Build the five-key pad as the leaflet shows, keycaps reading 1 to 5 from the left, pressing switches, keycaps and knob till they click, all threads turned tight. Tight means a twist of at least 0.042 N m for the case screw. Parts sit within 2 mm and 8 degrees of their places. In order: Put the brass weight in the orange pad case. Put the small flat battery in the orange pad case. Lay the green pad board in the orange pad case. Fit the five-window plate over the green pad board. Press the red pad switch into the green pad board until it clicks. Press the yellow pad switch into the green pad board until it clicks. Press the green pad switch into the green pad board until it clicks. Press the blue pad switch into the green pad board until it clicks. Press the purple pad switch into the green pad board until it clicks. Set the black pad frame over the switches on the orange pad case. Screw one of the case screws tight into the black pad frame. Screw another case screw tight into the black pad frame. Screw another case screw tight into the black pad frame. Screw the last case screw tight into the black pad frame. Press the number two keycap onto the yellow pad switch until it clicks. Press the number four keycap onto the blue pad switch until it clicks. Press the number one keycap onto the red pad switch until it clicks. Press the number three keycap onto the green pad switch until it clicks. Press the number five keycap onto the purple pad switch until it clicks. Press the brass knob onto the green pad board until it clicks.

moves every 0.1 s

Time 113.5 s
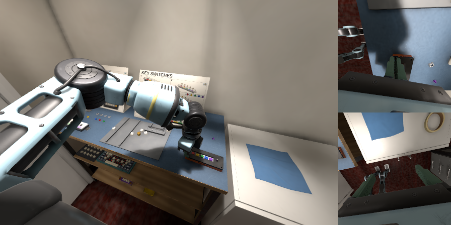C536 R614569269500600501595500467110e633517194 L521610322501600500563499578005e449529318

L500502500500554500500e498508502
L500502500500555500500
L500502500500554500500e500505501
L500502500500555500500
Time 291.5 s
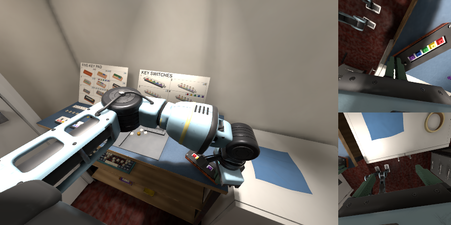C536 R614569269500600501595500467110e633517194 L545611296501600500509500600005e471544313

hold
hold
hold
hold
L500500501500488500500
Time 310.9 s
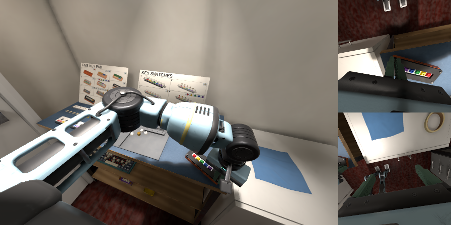C536 R614569269500600501595500467110e633517194 L545611296501600500434500575005e471544313

L500501500500553500500e500501500
L500501500500553500500
L500501500500550500500
L500501500500530500500
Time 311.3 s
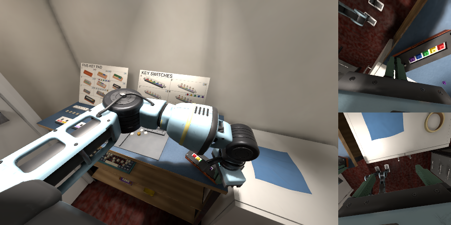C536 R614569269500600501595500467110e633517194 L545612297501600500502500600005e471545313

L500501500500511500500
hold
hold
L500501500500500500517
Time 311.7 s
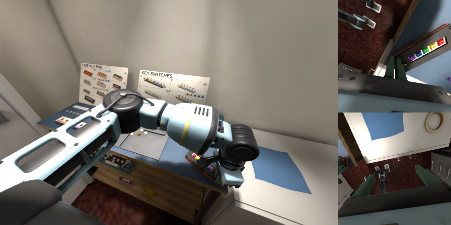C536 R614569269500600501595500467110e633517194 L545612297501600500506500600005e471545313

hold
hold
hold
L500499499
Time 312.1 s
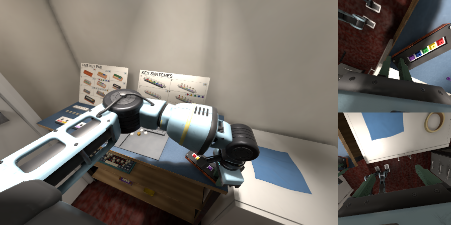C536 R614569269500600501595500467110e633517194 L545612297501600500507500600022e471545313

L500494499
L499488502500497500500
L492487512500486500500e489489504
L484489523500474501500e484488506
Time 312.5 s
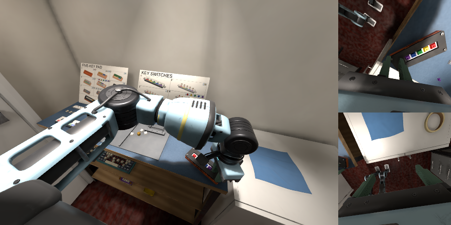C536 R614569269500600501595500467110e633517194 L543607300501600500492500600022e469542314

L477494533499463502500e478494508
L474498537499457502500e475497508
L473500537499454502500e475500508
L475500536498453502500e476499506
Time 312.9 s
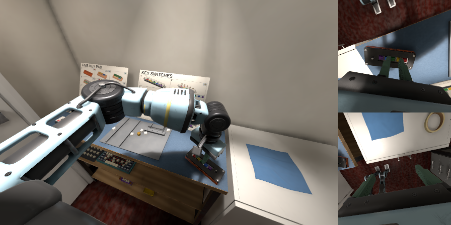C536 R614569269500600501595500467110e633516194 L532606316498600497432501574022e458540317

L477501534498454502500
L477499535498453502500
L477502533498453501500e479502504
L478499533498454500500e478498503
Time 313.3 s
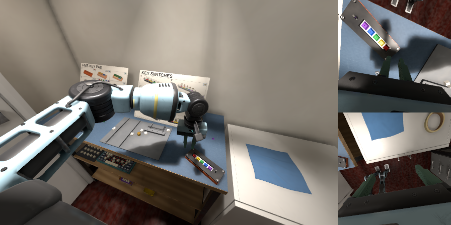C536 R614569269500600501595500467110e633516194 L522606331500600493401501511022e449541319

L478499534498453500500e478500502
L478500535498453500500e479501501
L478501535498454499500e481501501
L477501536498454499500e480501500
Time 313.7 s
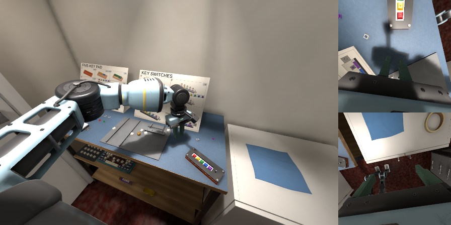C536 R614569269500600501595500467110e633517194 L512606347507599491418501443022e439541320

L475501538498454499500e482502500
L475503539499456499500e485503500
L482509529500467499500e490505500
L490514516500480499500e495506500
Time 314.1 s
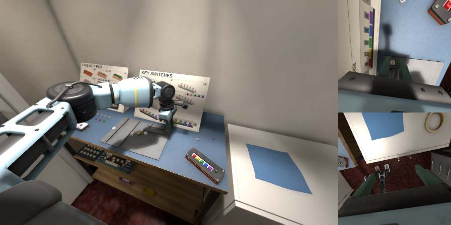C536 R614569269500600501595500467110e633517194 L503609361513599495462500407022e433542320

L496509507500491499500
L499502503
hold
hold
L501501499500501501500
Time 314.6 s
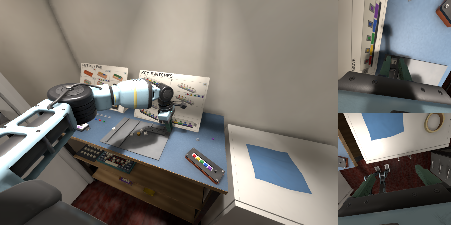C536 R614569269500600501595500467110e633517194 L502610362514599496467501406022e432544320

L501502499
L500504499500501500500
L499506500
L500506500
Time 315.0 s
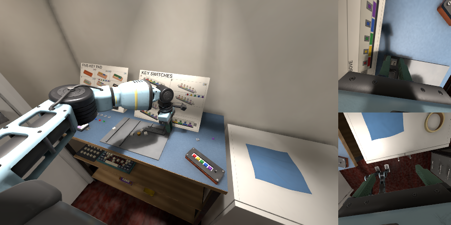C536 R614569269500600501595500467110e633517194 L502612362514599496466501406022e433545320

L501505500
hold
L500501500
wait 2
L500500500500500500496
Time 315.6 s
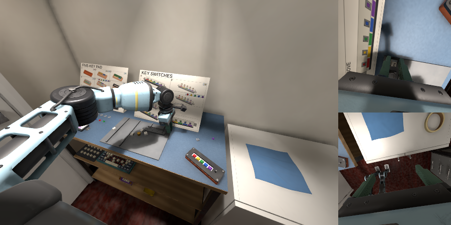C536 R614569269500600501595500467110e633517194 L502613362514599496465501406022e433546321

hold
L500500500500500500496
hold
L500500500500500500496
hold
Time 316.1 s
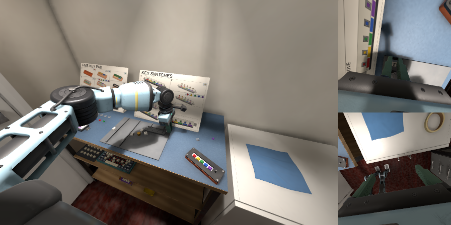C536 R614569269500600501595500467110e633517194 L502613362514599496465501406014e433546321

L500500500500500500496
hold
L500496500
L500490500
L503485495500507500500
L508483486500519500500
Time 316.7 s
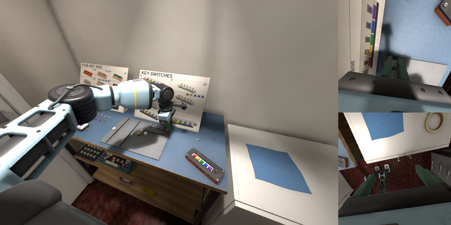C536 R614569269500600501595500467110e633517194 L503610361514599495462501408014e433544320

L514486477500531500500
L519493470500539500500e514495501
L521498467500543501500e516497500
L521500467500544500500e517501500
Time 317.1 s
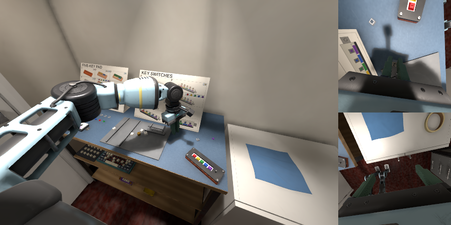C536 R614569269500600501595500467110e633517194 L510605349509599489419501442014e437542320

L520500467499545500500e518500499
L519500469499544500500
L519500469500543500500
L520500468500544500500e521500497
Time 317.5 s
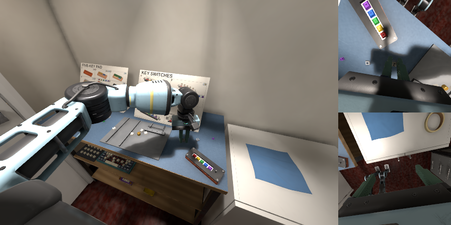C536 R614569269500600501595500467110e633517194 L519606335500599486400501506014e446543320

L521500467500545500500e523497496
L522501467500544500500e526498495
L519502471500536500500
L515503478500524499500
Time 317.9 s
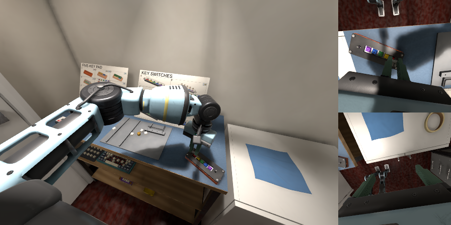C536 R614569269500600501595500467110e633517194 L528606321492599490423500564014e457542318

L509505486499513499500
L503502495500505500500
hold
L500500500
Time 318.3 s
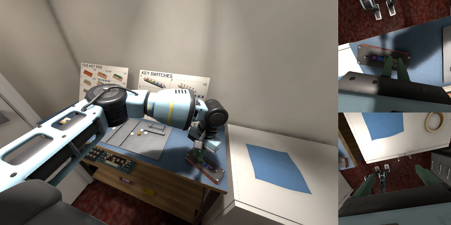C536 R614569269500600501595500467110e633517194 L530607317491599491432500573014e459543317

hold
L500500500499500500490
L500500501498500501500
L500502501498500502500
L500505500
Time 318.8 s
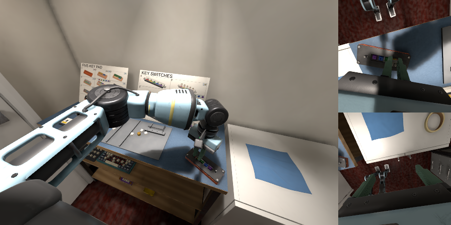C536 R614569269500600501595500467110e633517194 L530608317489599489432501573014e460544317

L500506500
L500506500
L500506500
L500507500
